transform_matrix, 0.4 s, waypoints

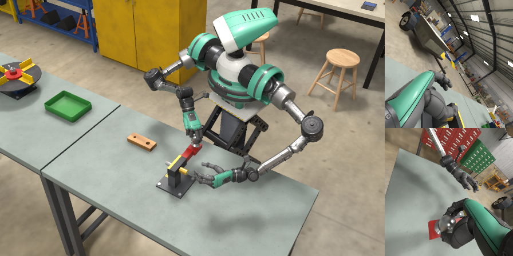R 371 83 166, 0 3 -100, 40 92 3, 37, tips 14 21 124, 24 73 125, 6 73 125, -10 43 56, -22 41 51. L 516 259 192, 24 -97 -1, -97 -24 0, 45, tips 15 -17 124, 24 -76 125, 6 -77 125, -10 -40 66, -21 -39 60. Base. Camera 1394 1057 1482, -53 -52 -66, -71 70 2
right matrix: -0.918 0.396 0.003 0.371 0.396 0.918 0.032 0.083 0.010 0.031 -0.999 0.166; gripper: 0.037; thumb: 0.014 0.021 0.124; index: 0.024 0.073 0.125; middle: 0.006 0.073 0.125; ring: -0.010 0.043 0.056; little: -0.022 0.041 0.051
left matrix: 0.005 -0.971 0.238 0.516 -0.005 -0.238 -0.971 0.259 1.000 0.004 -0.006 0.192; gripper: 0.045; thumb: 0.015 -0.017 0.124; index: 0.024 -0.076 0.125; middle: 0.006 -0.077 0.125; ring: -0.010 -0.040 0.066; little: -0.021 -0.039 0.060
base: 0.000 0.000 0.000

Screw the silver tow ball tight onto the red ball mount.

right matrix: -0.918 0.397 0.001 0.370 0.396 0.918 0.029 0.080 0.011 0.027 -1.000 0.167; gripper: 0.022; thumb: 0.015 0.029 0.123; index: 0.023 0.069 0.124; middle: 0.006 0.068 0.124; little: -0.021 0.040 0.052
left matrix: 0.006 -0.972 0.236 0.517 -0.007 -0.236 -0.972 0.259 1.000 0.004 -0.008 0.191; middle: 0.007 -0.077 0.125
